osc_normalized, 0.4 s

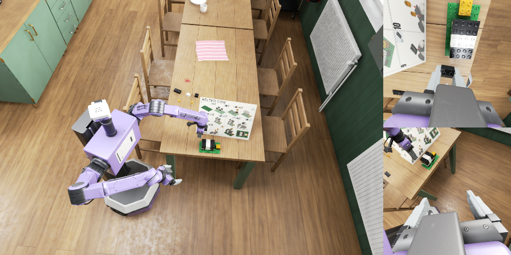R 505 -71 1091, 31 57 -76, 88 -48 0, 94. L 500 371 876, 0 1 -100, 23 -97 -1, 30. Base. Camera 772 -557 2431, -19 51 -84, 91 40 4

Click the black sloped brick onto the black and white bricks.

[0.000, 0.000, 0.000, 0.000, 0.000, 0.000, -1.00, 0.139, -0.071, -0.139, 0.001, 0.000, 0.088, 1.00, 0.000, 0.000, 0.000]
